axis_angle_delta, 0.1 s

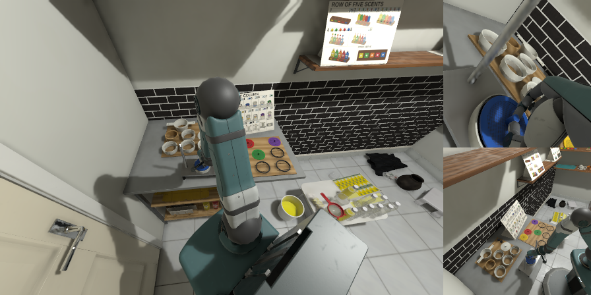R 464 -115 881, 6 -3 -100, 95 -30 7, 1, tips 18 34 107, 19 55 109, 7 45 63. Base. Head -39 49. Camera 0 123 1598, 51 -42 -75, -63 -77 0

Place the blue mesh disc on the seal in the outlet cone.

position: 0.0 0.0 -0.5; rotation: -0.64 0.30 -0.71 0.2; gripper: 0.0; thumb: 0.0 0.5 -0.3; index: 0.1 -0.8 -0.5; middle: 0.0 0.0 0.0
